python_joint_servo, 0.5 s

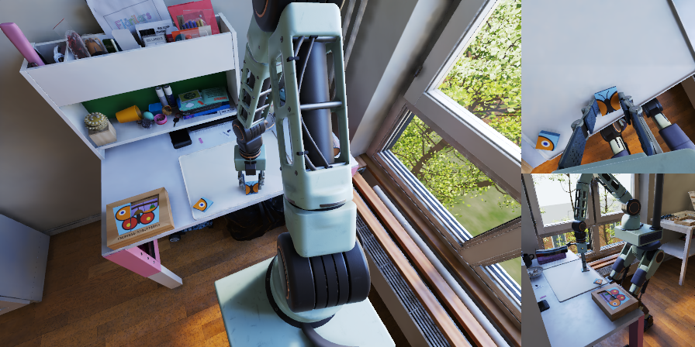R joints 14 39 10 126 -22 17 36, 407 -27 31, 0 0 -100, -34 -94 -1, 46. Torso joints 283. Base. Head -22 55. Camera -13 108 728, 53 -21 -82, -37 -93 0
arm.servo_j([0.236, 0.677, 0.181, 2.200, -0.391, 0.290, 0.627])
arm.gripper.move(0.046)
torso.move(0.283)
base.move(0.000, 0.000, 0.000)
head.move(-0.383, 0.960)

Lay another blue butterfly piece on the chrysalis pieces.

arm.servo_j([0.216, 0.558, 0.239, 2.221, -0.345, 0.381, 0.636])
arm.gripper.move(0.042)
